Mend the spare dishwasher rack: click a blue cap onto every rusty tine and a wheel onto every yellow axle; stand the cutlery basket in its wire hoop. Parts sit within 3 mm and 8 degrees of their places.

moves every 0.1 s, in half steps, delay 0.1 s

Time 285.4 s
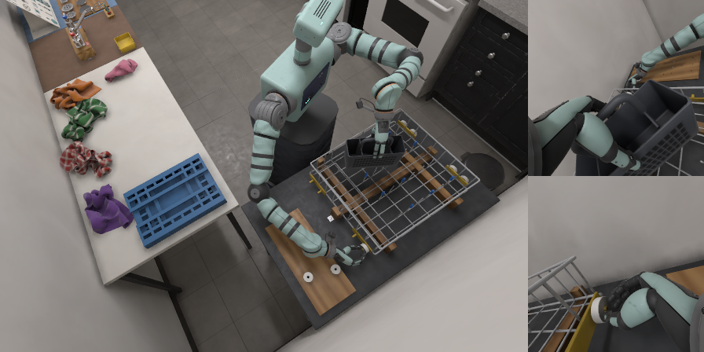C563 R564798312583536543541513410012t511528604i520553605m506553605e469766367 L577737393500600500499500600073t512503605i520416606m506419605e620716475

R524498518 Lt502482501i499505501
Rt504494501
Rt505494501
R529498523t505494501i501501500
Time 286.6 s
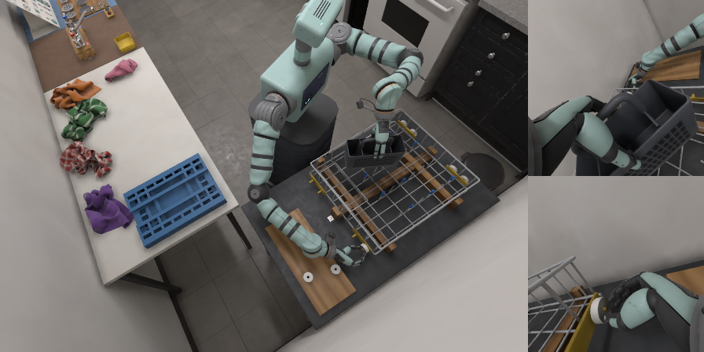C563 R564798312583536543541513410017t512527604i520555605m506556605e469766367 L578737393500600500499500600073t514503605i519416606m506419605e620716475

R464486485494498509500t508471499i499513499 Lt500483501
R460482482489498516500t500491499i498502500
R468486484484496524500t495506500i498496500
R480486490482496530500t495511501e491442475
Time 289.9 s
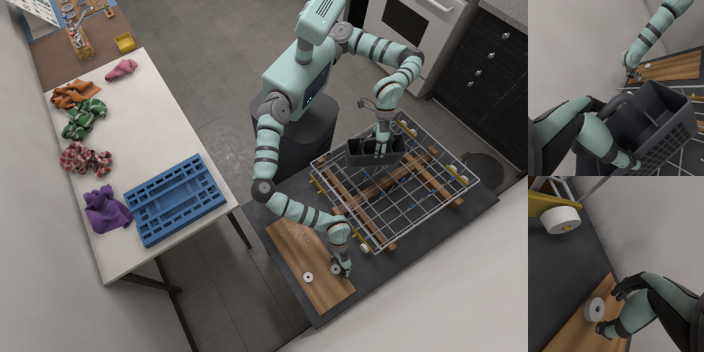C563 R540798297470594482552500415046t513510605i520568605m506568605e475737355 L578737394500600500499500600073t513503605i520416606m506419606e619716475

R498522502
R498520502
R501516504t500503500i500497500m500497500
R501510504t500505500i500495500m500495500
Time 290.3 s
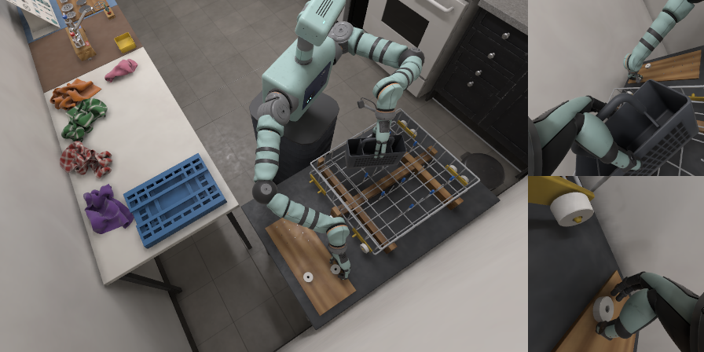C563 R540803297470594482552500415046t513510605i520568605m506568605e476740355 L578737394500600500499500600073t513503605i520416606m506419606e619716475

R498504502i500495500m500495500
R498500502t500504500i500495500m500495500
Rt500504500i500495500m500495500 Lt500482501
Rt500504500m500494500
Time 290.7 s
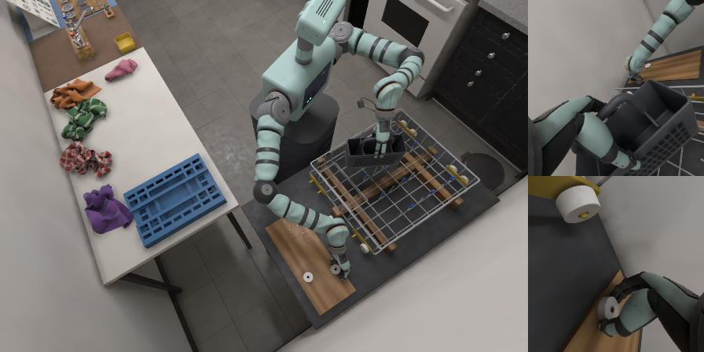C563 R540805297471594482552500415037t513515605i520564605m506563605e476741355 L578737394500600500499500600072t513503605i520416606m506419606e619716475

Rt500499500i500495500m500499500
Ri500495500
Ri500495500
Ri500494500
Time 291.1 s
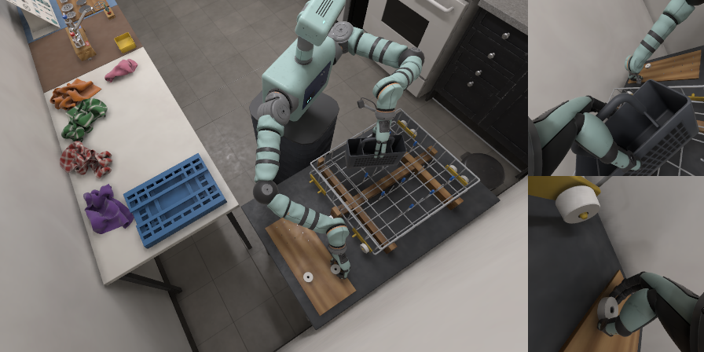C563 R540805297471594482552499415035t513514605i520561606m506562606e476741355 L578737394500600500499500600072t513503605i520416606m506419606e619716475

hold
R499496504t500505499i500497499m500497499
R499476506t500512498i500495498m500494498
R500454508502500500500t501518497i499493498m499492498
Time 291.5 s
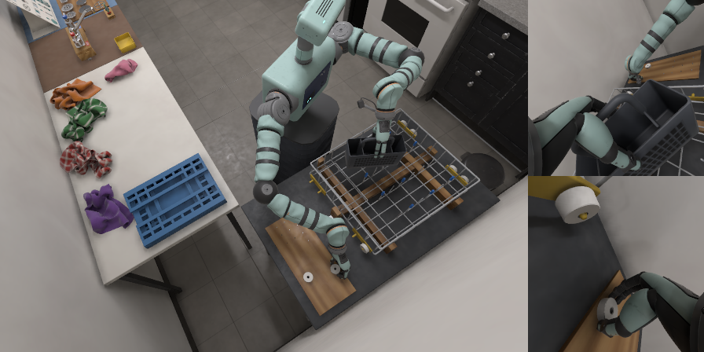C563 R540804297471594482552500415033t513514605i520559606m506561605e476740355 L578737394500600500499500600072t513503605i520416606m506419606e619716474

R503450514506502491500t501513498i499495499m500495499e487468496
R504458522513502481500
R504474522519502474500t501511498i500494499m500494498
R504486520523504471500
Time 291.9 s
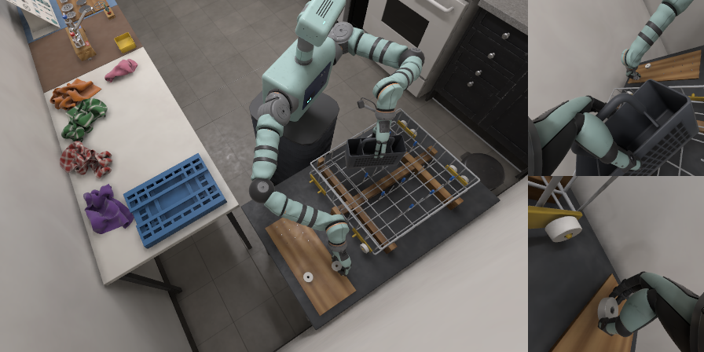C563 R541797299477596487552500414032t513516604i520559605m506560605e473735355 L578737394500600500499500600072t513503605i520416606m506419605e619716475

R502494518523504471500
R502494518522504469500
R504496518522504469500
R504498518522502469500
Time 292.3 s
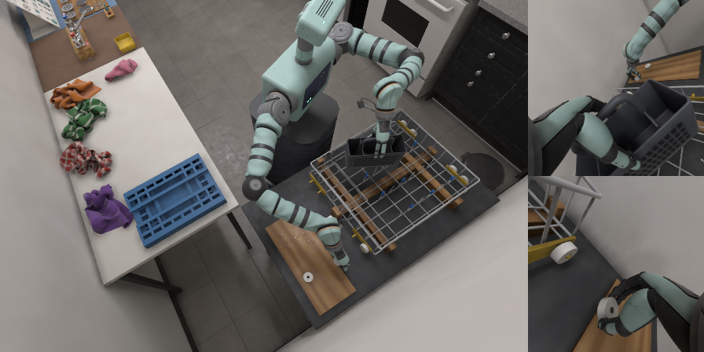C563 R543795303499600504550504413031t513516604i520559605m506560605e467733356 L578737393500600500499500600072t513503605i520416606m506419605e619716474

R502498518522502467500
R502498518522504469500
R504500520522504469500
R504500522522502469500
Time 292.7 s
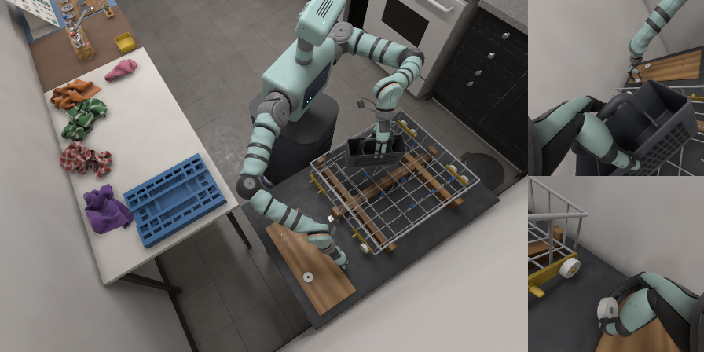C563 R544796307523595521549507413031t513516604i520559605m506560605e462733357 L578737394500600500499500600072t513503605i520416606m506419605e619716475

R502500520522504469500
R504500520522504469500
R504502520522502469500
R504502520522504469500
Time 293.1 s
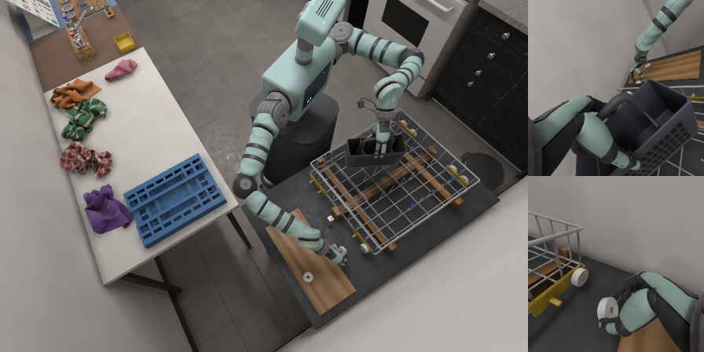C563 R546796312544582535549511413031t513516604i520559605m506560605e458737359 L578737394500600500499500600072t513503605i520416606m506419605e619716475

R504502522522504469500
R504502522522504469500
R504502520522504469500t501512498i499494499
R504502520522504469500t501511498
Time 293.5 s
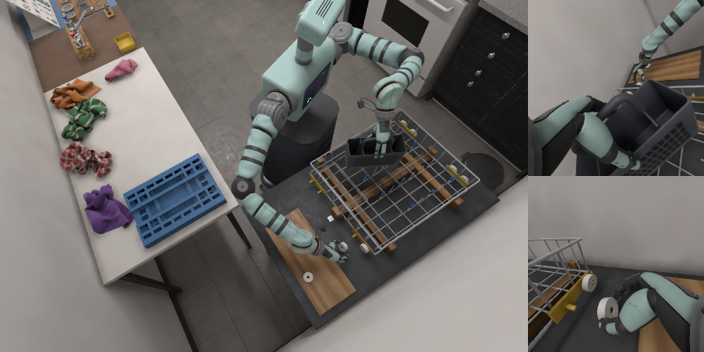C563 R548797316565560547549515414031t513516604i520559605m506560605e455750364 L578737394500600500499500600072t513503605i520416606m506419605e619716475

R508502521522502467500
R510502520520502469500t501512497e512570528
R519500525513502481500t501511498e513550522
R528498529507502493500e510524510
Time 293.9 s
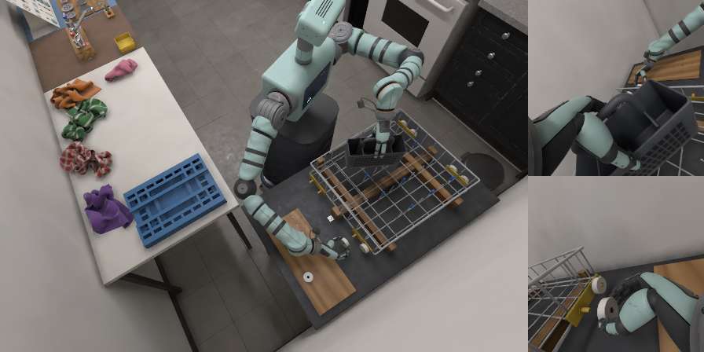C563 R549797319576538553551517416031t513516604i520559606m505560605e455760368 L578737394500600500499500600072t513503605i520416606m506419605e619716475

R521496522e507508503
R508496511500500498500e506504499
hold
hold
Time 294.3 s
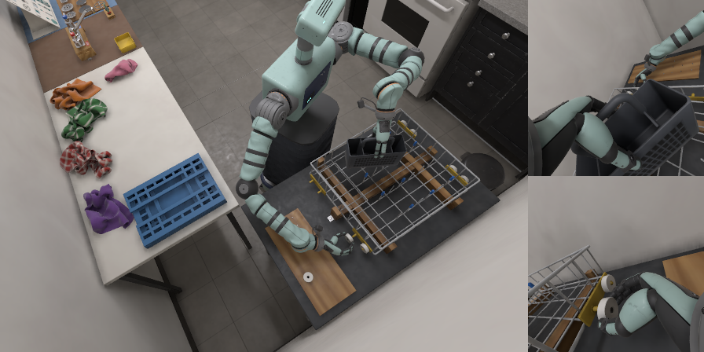C563 R554797323577534554551517416031t513516604i520559606m505560605e456763370 L578737394500600500499500600072t513503605i520416606m506419605e619716475

hold
R498496502
R498498502
R498498502
R498496502
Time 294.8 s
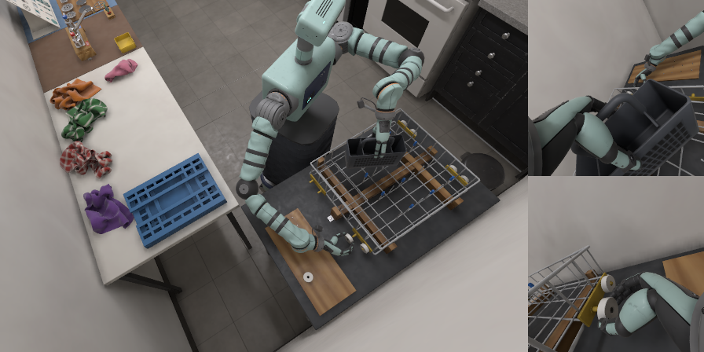C563 R553797323577534554551517416031t513516604i520559606m505560605e456764370 L578737394500600500499500600072t513503605i520416606m506419605e619716475

hold
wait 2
R501496504
R505494505
R512494508
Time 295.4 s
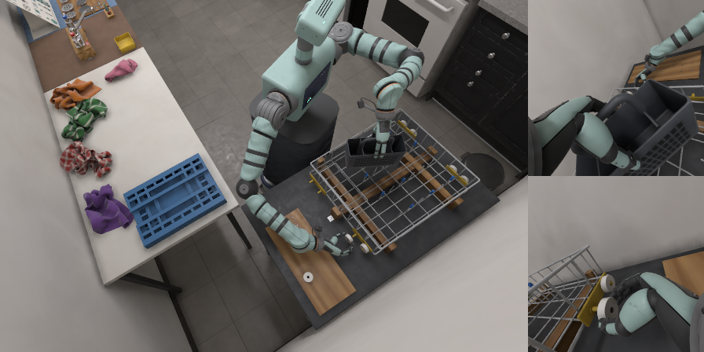C563 R553797323577534554551517416031t513516604i520559606m505560605e456764370 L578737394500600500499500600072t513503605i520416606m506419605e619716475

R516496511
R517496515
R517496515t500509499i499496499m500496499
R513496512t500503500i500498500m500499500
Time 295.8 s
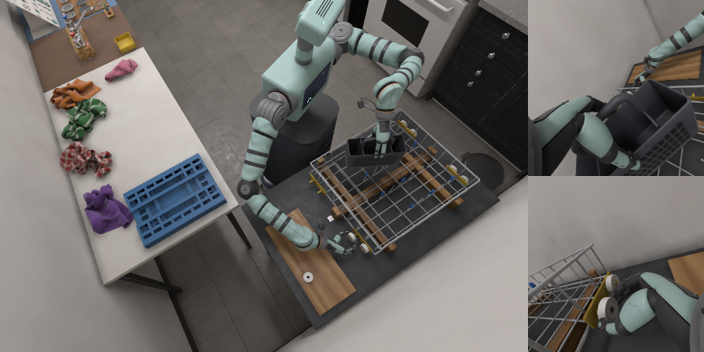C563 R557797325578534554551517416031t514516604i520559606m505560605e457764369 L578737393500600500499500600072t513503605i520416606m506419605e619716475

R508494509t500499500i500501500m500501500
Rt500499500i500501500m500501500
Rt500498500i500502500m500502500
Rt500497500i500502500m500502500
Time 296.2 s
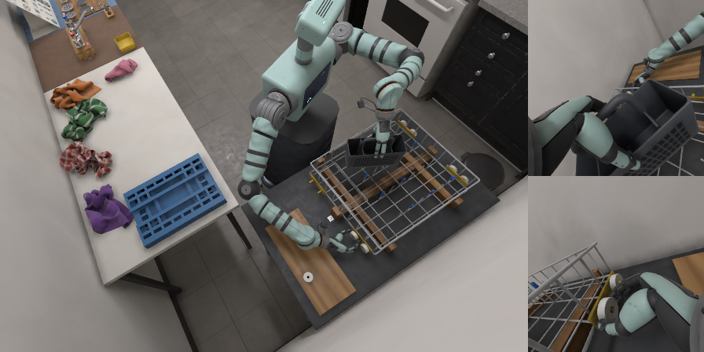C563 R559797326577534554551517416035t513514604i520561606m506562605e458764369 L578737394500600500499500600072t513503605i520416606m506419605e619716475

Rt500496500i500504500m500504500
Rt500498500i500505500
R492496500
R482496493t499502500i500499500m500499500
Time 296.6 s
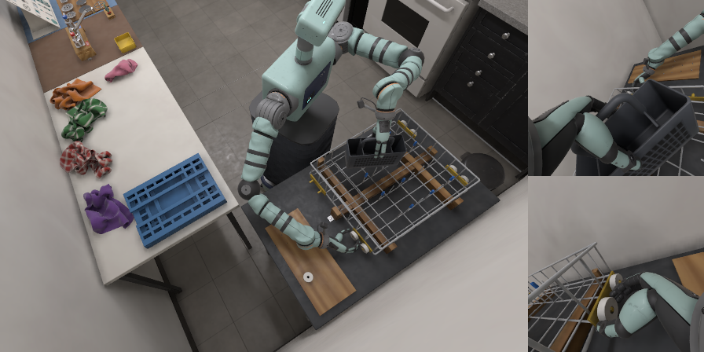C563 R558797326577534554551517416042t513511604i520565606m506565606e458764369 L578737394500600500499500600072t513503605i520416606m506419605e619716475

R480496492498502500500t499508500i500491500m500493500
R485498495498504500500t499513500i500487500m500487500
R492500500498506500500t500512500i500493500
R495498503498508498500t500504500i500494500m500494500
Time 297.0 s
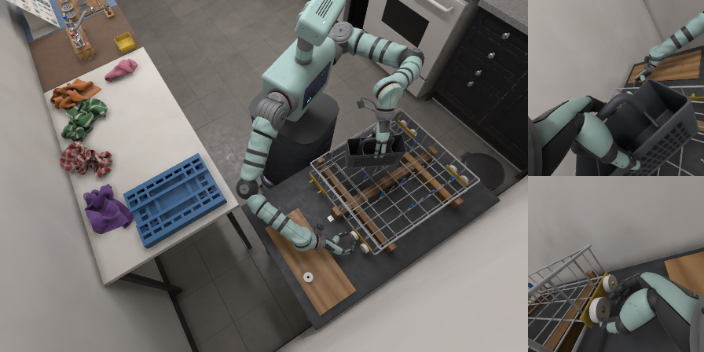C563 R555797324579534551549516414022t512521605i520555606m506555606e456764370 L578737394500600500499500600072t513503605i520416606m506419605e619716475

R497498505496508499500t500504500m500498500
R497500505496508501500t500502499i499496499m500498499
R497500505496508501500t501508498i499495498m500495498
R499498504496508499500t500501500i500500499m500499500
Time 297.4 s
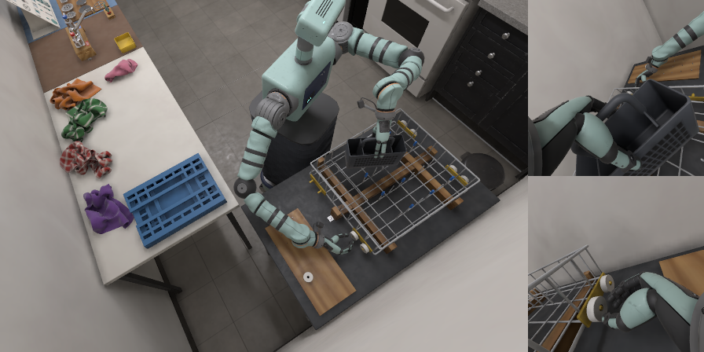C563 R554798324581535546544514411015t513525604i520552605m506553605e454763371 L578737394500600500499500600072t513503605i520416606m506419605e619716475

R501498504i500502500m500501500
R503498505500502500500t500498501
R505496507
R505496507
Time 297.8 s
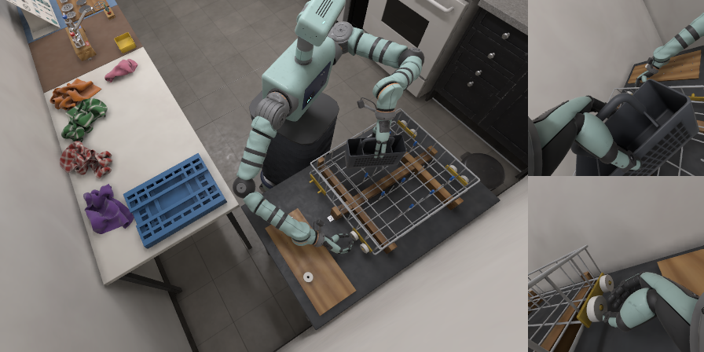C563 R555798324583536543541513410015t513526604i520553605m506553605e453763371 L578737394500600500499500600072t513503605i520416606m506419605e619716475

R508496509
R513496512
R515494513
R520496516
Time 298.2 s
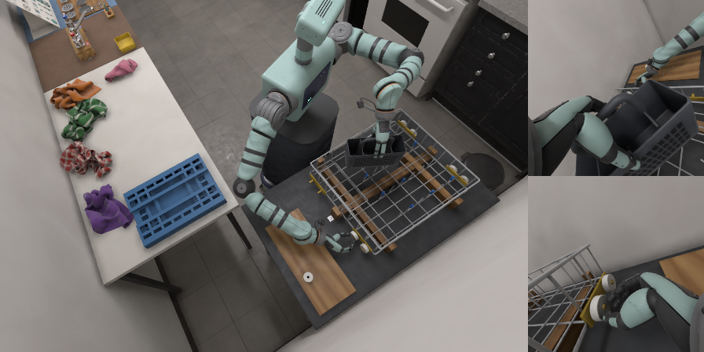C563 R556798325583536543541513410014t512527604i520554605m506553605e453763371 L577737393500600500499500600072t513503605i520416606m506419605e619716474

R524498518
R528498519
R529498521i501499501
Rt504499501
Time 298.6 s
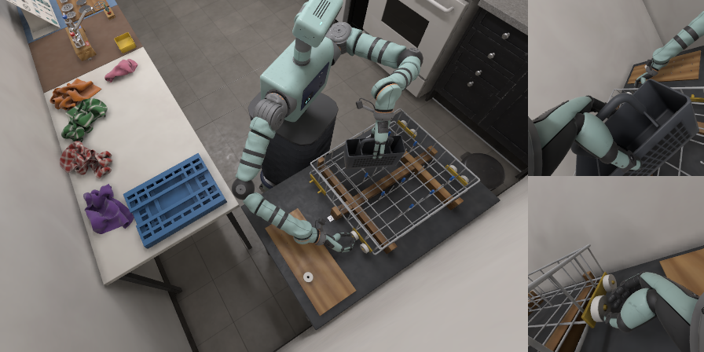C563 R556798325583536542540513409013t510527604i519553605m506553605e454762370 L577737393500600500499500600072t513503605i520416606m506419605e620716475

Rt504503500i500499500m500498500
Rt504510498i500496499m499495499
Rt504515496i500495498m499493498
R515498511t504511497i500496499m500497498
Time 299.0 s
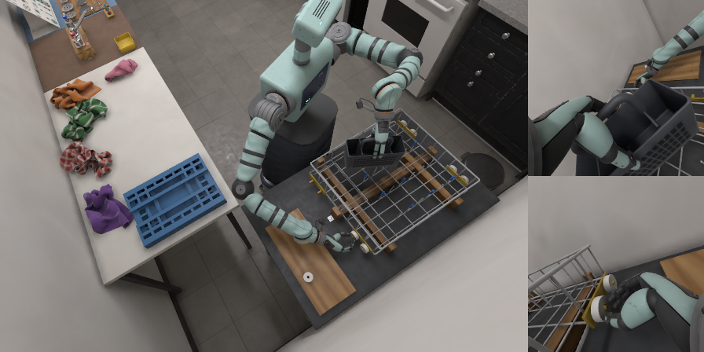C563 R557798325584535542540513409005t511533603i519552604m505549604e454762370 L577737393500600500499500600072t513503605i520416606m506419605e620716475

R492498502t502494501i501506501m500508501
R471494489497498507500t501478503i501515502m501518502
R454488474493498514500t500474503i501517501m500519502
R449486469488498523500
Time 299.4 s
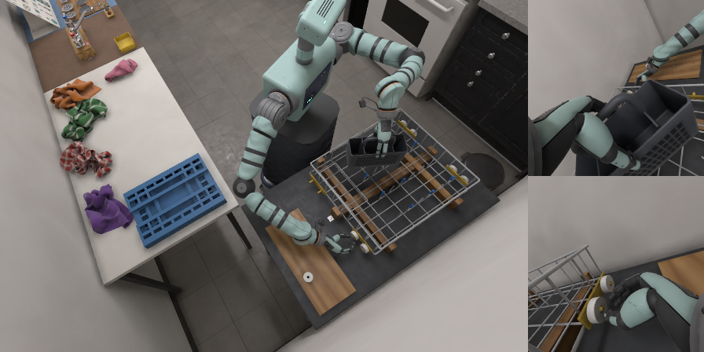C563 R554798323582539542541513410022t513525604i520560605m505559605e453762370 L580737394499600500499500600072t513503605i520416606m506419605e620716475

R458486472486500531500t500490500
R466484474485500536500e499400464
R471482477485500536500
R473480479485500536500
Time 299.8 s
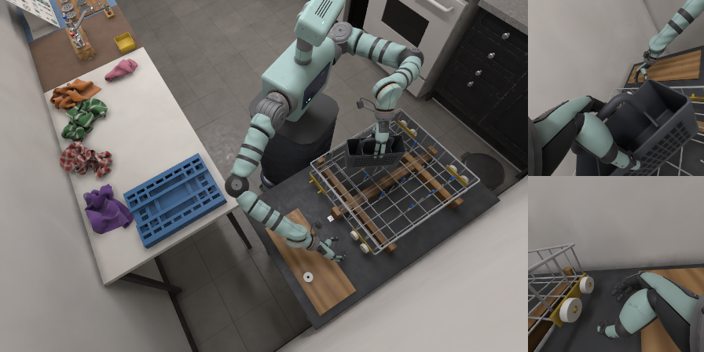C563 R544796316570561537538513408045t512511604i520568605m505568605e450746365 L578737393500600500499500600072t513503605i520416606m506419605e619716474

R471478479483500536500
R469480478483500536500
R469482478485500536500
R471484477485500536500
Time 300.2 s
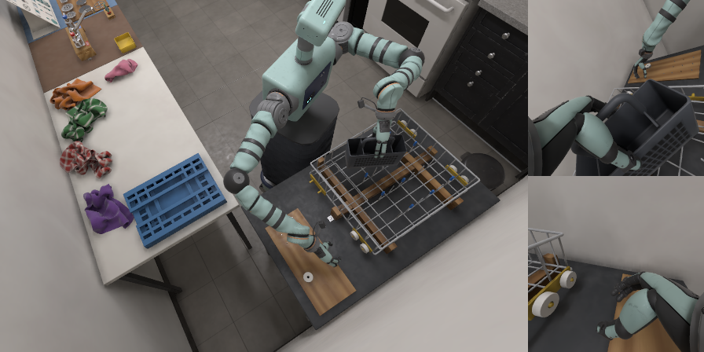C563 R537794310551581528534511407045t513511604i520568605m505568605e452728361 L578737394500600500499500600072t513503605i520416606m506419605e619716475

R471484477485500536500
R471484477483500536500
R471486479483502536500
R471488479485502536500 Lt501482502i499504501
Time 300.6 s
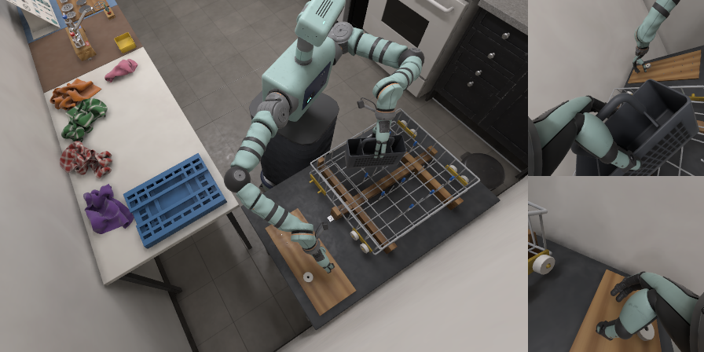C563 R530792304527595517531508405045t513510604i520568605m505568605e454723360 L578737394500600500499500600072t513503605i520416606m506419605e619716475

R473490479485500536500
R471492477485500536500
R471494477483500536500
R471496479483500536500
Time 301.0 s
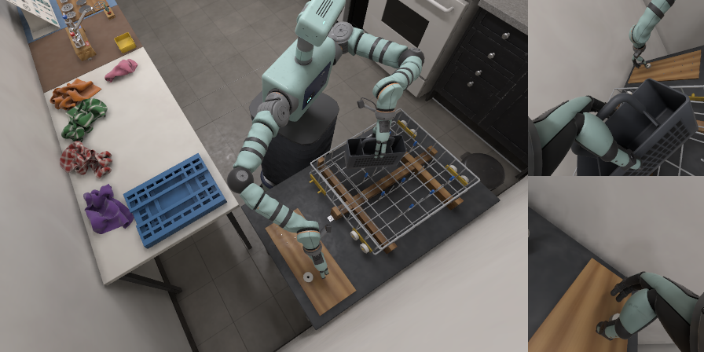C563 R523790298501600506529505404045t513510604i520568605m505568605e456723359 L578737394500600500499500600073t513502605i519416606m506419605e619716475

R473496479485500536500
R473500479484500534500
R471508479484500534500
R476522484489500525500
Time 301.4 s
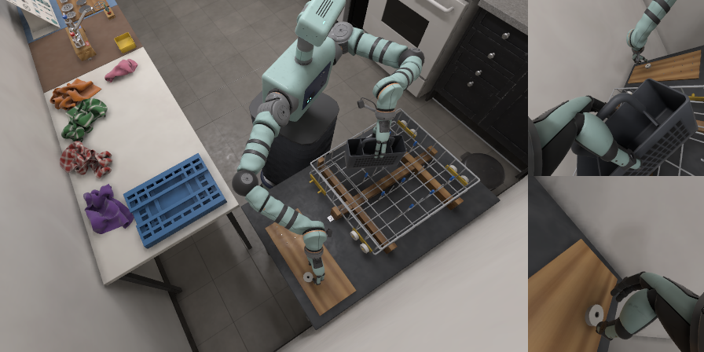C563 R516791292475597494528501404045t513510604i520568605m505568605e460725358 L578737394500600500499500600073t513502605i519416606m506419605e619716475

R486536491
R493532497
hold
hold
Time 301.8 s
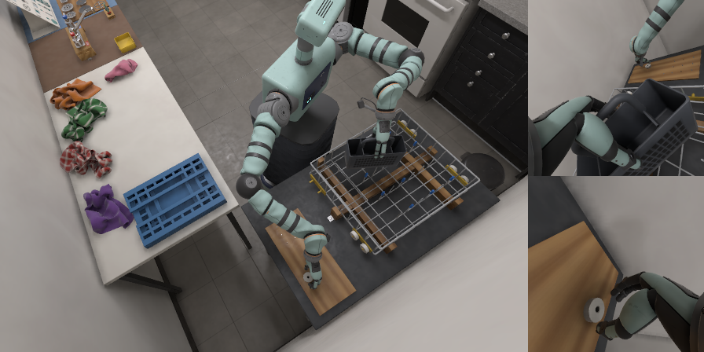C563 R513798289467594491528500404045t513510604i520568605m505568605e463730357 L578737393500600500499500600073t513502605i519416606m506419605e619716475

R499496506
hold
Lt500483501
R500496502
hold
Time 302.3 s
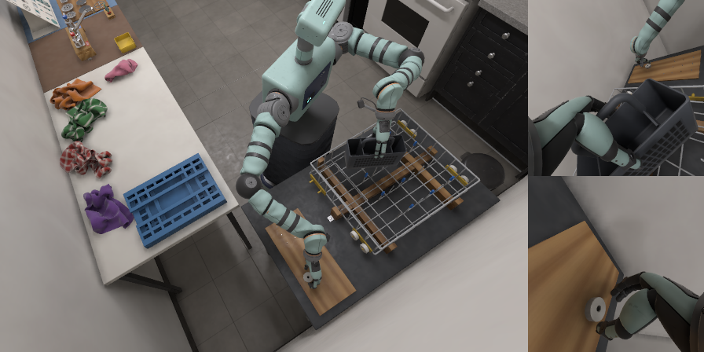C563 R513798290467594490528500404045t513510604i520568605m505568605e463730357 L578737394500600500499500600073t513502605i519416606m506419605e619716475

Re498518502
Re495536505
Re493544507
Re496550509
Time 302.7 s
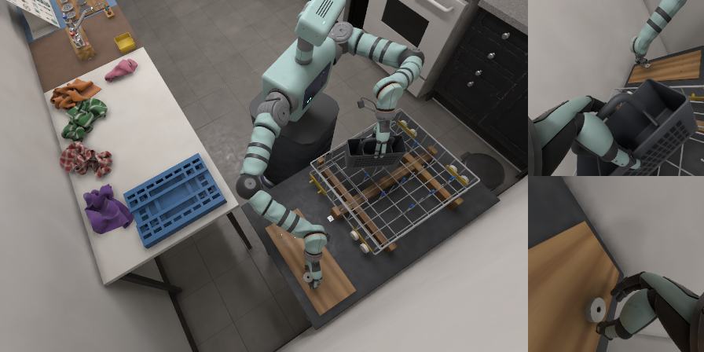C563 R513798290467594491528500404045t513510604i520568605m505568605e461736358 L578737394500600500499500600072t513502605i519416606m506419605e619716475

Re498554511
Re502558512
Re506554511 Lt499484501
hold
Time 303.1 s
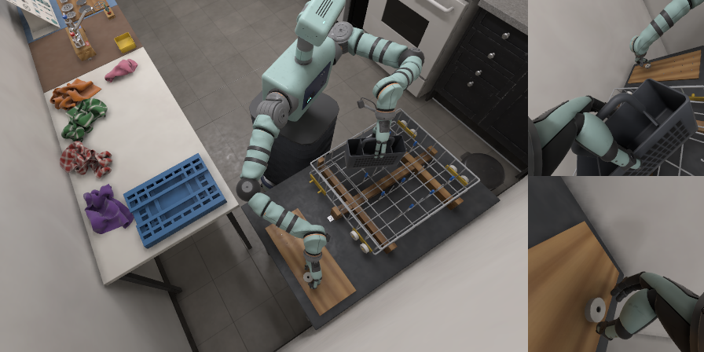C563 R513798290467594491528500404045t513510604i520568605m505568605e461744360 L578737394500600500499500600072t513502605i519416606m506419605e619716475

hold
hold
R501502504
R499510504
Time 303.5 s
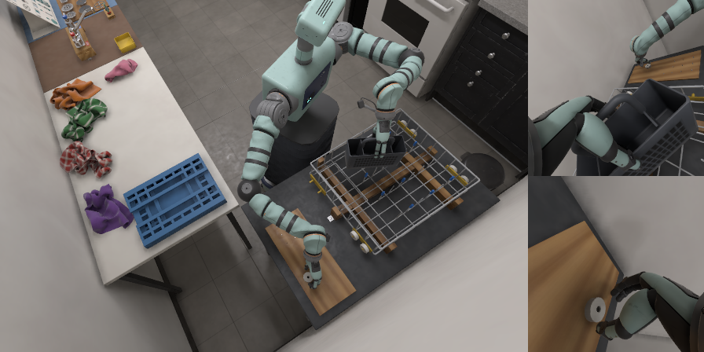C563 R513798290467594491528500404045t513510604i520568605m505568605e461747361 L578737394500600500499500600073t512502605i519416606m506419605e619716475

R499516504
R501518504
R500518502
R498516502t500504500i500497500m500497500
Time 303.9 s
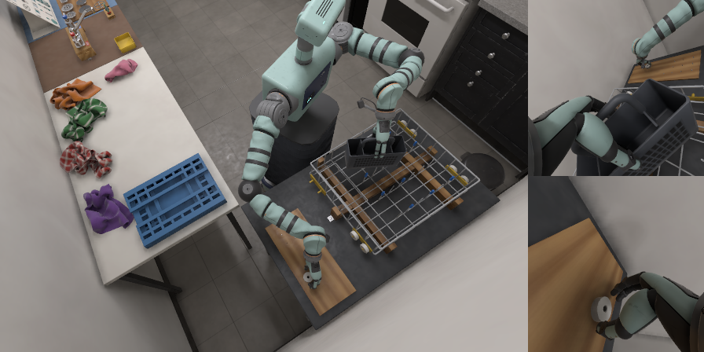C563 R513802290467594491528500404045t513510604i520568605m505568605e461749361 L578737394500600500499500600073t512502605i519416606m506419605e619716475

R499510504t500506500i500495500m500495500
R501502504m500495500
R500498502t500505500i500495500m500495500
Rt500504500i500495500m500495500
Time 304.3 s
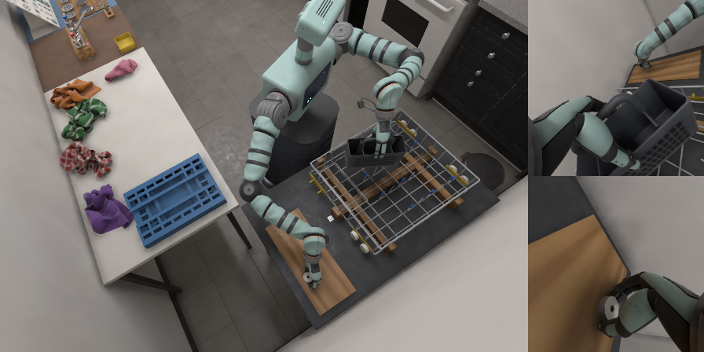C563 R513805290467594490528500404037t513515604i520565605m505564605e462751362 L578737394500600500499500600073t512502605i519416606m506419605e619716475

Rt500499500i500495500m500499500
Ri500495500
Rt500503500i500499500m500498499
Rt501511498i499497499m500495498
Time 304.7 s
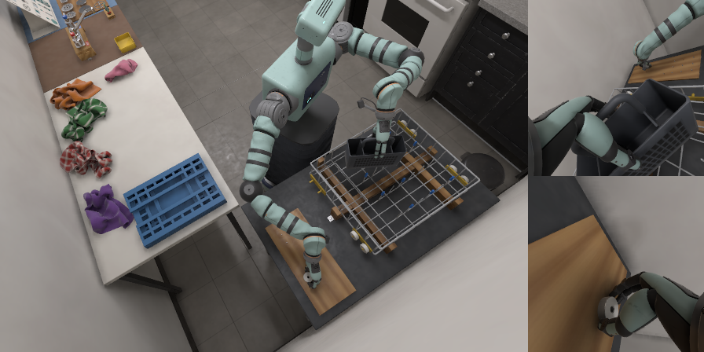C563 R513805290468594490528500404035t513514605i520561605m505562606e462751362 L578737394500600500499500600073t512502605i519416606m506419605e619716475

Rt501517497i499495499m500492498
Rt501518496i499493499m500491498
R499492504t501512498i500495499m500493498
R499472504t501513497i500494499m500492498
